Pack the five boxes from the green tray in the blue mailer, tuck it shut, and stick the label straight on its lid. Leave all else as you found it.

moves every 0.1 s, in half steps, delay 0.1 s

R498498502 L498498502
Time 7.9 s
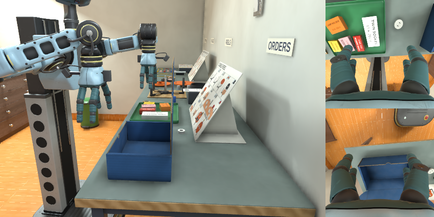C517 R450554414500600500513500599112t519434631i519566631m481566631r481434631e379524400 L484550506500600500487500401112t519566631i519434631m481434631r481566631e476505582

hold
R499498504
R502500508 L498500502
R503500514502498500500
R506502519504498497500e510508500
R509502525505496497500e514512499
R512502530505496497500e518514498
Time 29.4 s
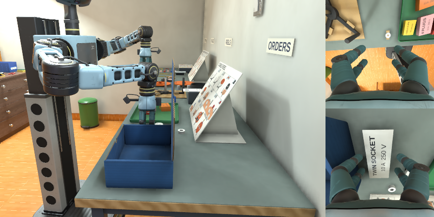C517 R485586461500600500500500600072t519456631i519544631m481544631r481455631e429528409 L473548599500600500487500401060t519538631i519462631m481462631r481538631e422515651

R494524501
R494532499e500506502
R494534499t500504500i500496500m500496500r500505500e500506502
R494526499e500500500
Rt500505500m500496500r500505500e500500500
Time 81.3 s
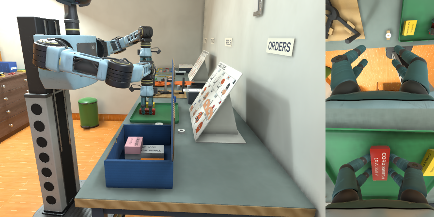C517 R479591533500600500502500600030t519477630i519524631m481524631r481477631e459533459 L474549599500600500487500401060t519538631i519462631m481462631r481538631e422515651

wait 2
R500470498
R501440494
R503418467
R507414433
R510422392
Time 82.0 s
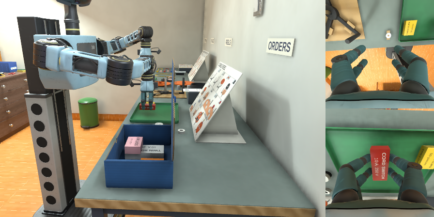C517 R480583531500600500502500600030t519477630i519524631m481524631r481477631e460530458 L474549599500600500487500401060t519538631i519462631m481462631r481538631e422515651

R510432363
R503438346498500500500e460466376
R495444338
R488452335
R485460331
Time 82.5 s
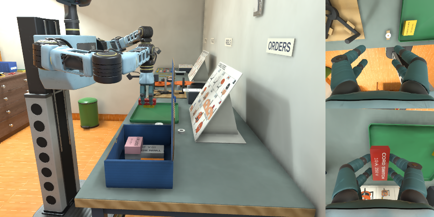C517 R481570505501600500502500600030t519477630i519524631m481524631r481477631e454524437 L474549599500600500487500401060t519538631i519462631m481462631r481538631e422515651

R489470329
R494476325
R498484325
R502488324
R505490325e398488433
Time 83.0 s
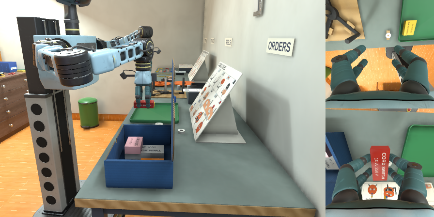C517 R481565469501600500502500600030t519477630i519524631m481524631r481477631e432522410 L473549599500600500487500401060t519538631i519462631m481462631r481538631e422515651

R507492325e403484445
R509494325
R509498325
R511500324
R513502326
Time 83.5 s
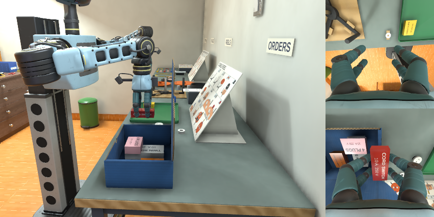C517 R482564440500600501502499600030t519477630i519524631m481524631r481477631e418520403 L473549599500600500487500401060t519538631i519462631m481462631r481538631e422515651

R516504329
R517506335
R515508358
R511506385
R507504425
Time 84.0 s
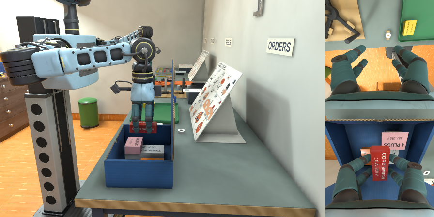C517 R486565407500600501502499600030t519477630i519524631m481524631r481477631e410519400 L473549599500600500487500401060t519538631i519462631m481462631r481538631e422515651

hold
hold
hold
hold
hold
hold
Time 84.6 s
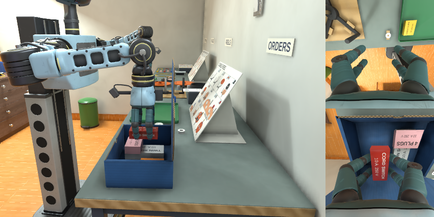C517 R487565402500600500502500600030t519477630i519524631m481524631r481477631e410519400 L473549599500600500487500401060t519538631i519462631m481462631r481538631e422515651

hold
hold
R498498502
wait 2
R506518499
R513538495
R521560492
R522572489e524514507
R517574492500498500500e518514507
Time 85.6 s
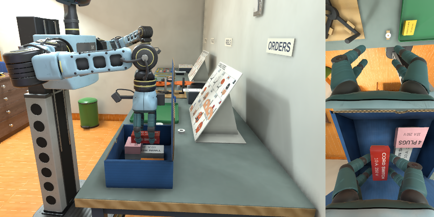C517 R489571401500600500502500600030t519477630i519524631m481524631r481477631e413521401 L473549599500600500487500401060t519538631i519462631m481462631r481538631e422515651

R509568496e509510504
R502556498
R500544500t500506499i500489497m500489497r500511497
R498528500t500502499i500496499m500496499r500504499
R498516500t500499500i500501500m500501500r500499500
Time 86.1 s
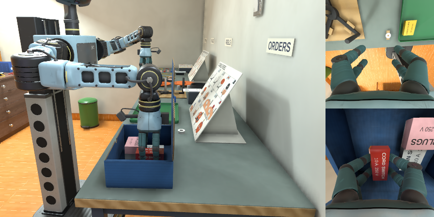C517 R491582401500600500501500600031t519477631i519524631m481524631r481477631e414523402 L473549599500600500487500401060t519538631i519462631m481462631r481538631e422515651

Rt500497500i500503500m500503500r500497500
Rt500495500i500505500m500505500r500495500
Rt500494500i500506500m500506500r500494500
Ri500503500m500504500
Rm500502500
